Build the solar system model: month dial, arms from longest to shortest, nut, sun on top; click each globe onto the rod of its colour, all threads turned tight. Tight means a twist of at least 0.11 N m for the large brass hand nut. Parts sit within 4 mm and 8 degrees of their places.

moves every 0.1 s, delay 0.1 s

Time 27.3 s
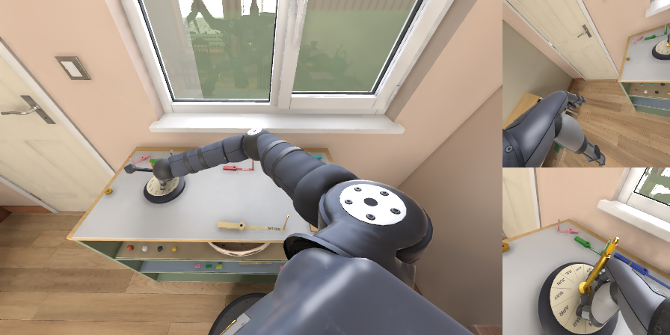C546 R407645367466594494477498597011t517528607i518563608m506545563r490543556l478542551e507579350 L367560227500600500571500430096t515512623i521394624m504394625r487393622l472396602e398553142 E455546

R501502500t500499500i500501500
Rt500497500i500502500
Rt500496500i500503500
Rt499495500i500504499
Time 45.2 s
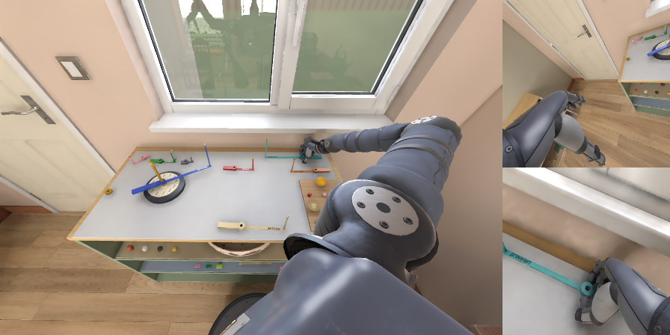C546 R567652417469595502499497600017t517525607i517569608m506544574r490540566l478539560e601558331 L367560227500600500571500430096t515512623i521394624m504394625r487393622l472396602e398553142 E455546

Ri500495500
Rt500502500i500495500
Rt500500499i500498499
Rt500504498i501496497m500500498r500500498l500501498
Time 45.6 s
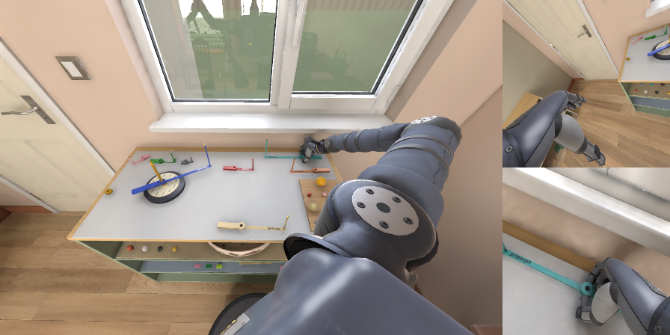C546 R567652417469595502499497600013t517526607i517564609m506544574r490540566l478539560e601558331 L367560227500600500571500430096t515512623i521394624m504394625r487393622l472396602e398553142 E455546

Rt501508497i502493496m500500497r500500497l501500497
Rt501508497i502492496m500500497l501501497
R499495499t501509497i502490496m500500497r500500497l501501497
R497485499m500500497r500500497
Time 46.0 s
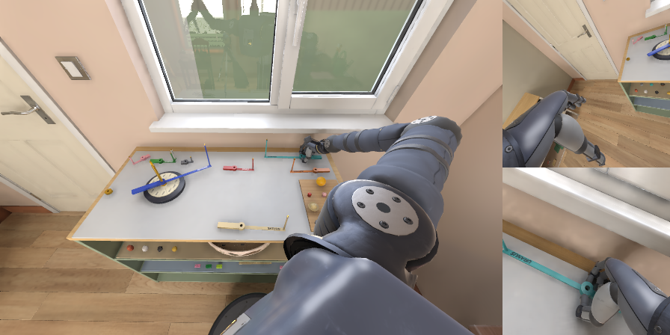C546 R567652416469595502499498600012t518527606i518564608m506544571r490540563l479540557e601558331 L367560227500600500571500430096t515512623i521394624m504394625r487393622l472396602e398553142 E455546

R489474496499500500500m500500497r500500497l500500498
R478466493t500509496m500500497r500500497l500500498
R467464490500498500500
R459468488501496500500m500500497r500501497l500501498
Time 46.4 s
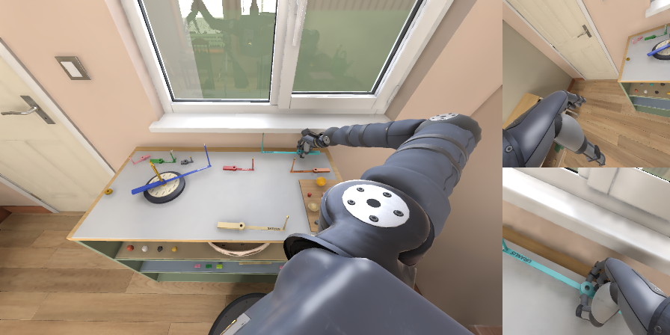C546 R560640414469595501499498600011t518528607i519564608m506544567r490540560l479540554e604555328 L367560227500600500571500430096t515512623i521394624m504394625r487393622l472396602e398553142 E455546

R454473487500492500500
R450478487500487500500
R449482486500484500500i501489495m500501498r500501498l500501498
R448484485500482500500
